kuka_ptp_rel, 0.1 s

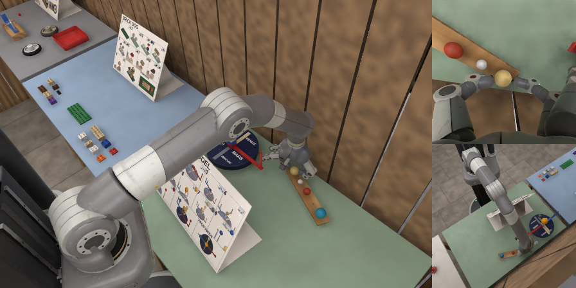R joints -15 73 8 64 -22 45 -108, 720 242 789, 7 5 -100, -51 86 1, 37, tips 0 -32 158, 30 125 157, 0 29 160, -30 125 157. Torso joints 861. Base. Camera 267 -456 1881, 15 65 -75, 94 -32 -9

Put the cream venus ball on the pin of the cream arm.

GRIP(32.3)
SET_thumb({thumb_x 0.0, thumb_y 4.9, thumb_z -0.1})
SET_middle({middle_x 0.0, middle_y -4.1, middle_z 0.1})
